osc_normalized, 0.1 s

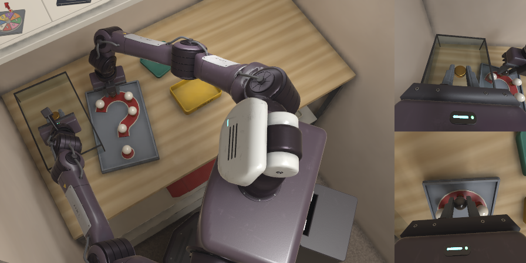R 585 -343 58, 0 0 -100, -79 -62 0, 29. L 674 -152 175, 60 -55 -58, -67 -74 0, 27. Base. Camera 114 255 1406, 9 -38 -92, -94 -34 4

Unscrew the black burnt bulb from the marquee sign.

[0.002, 0.000, 0.001, 0.002, 0.000, 0.324, 0.54, 0.000, 0.000, 0.000, 0.000, 0.000, 0.000, 1.00, 0.000, 0.000, 0.000]
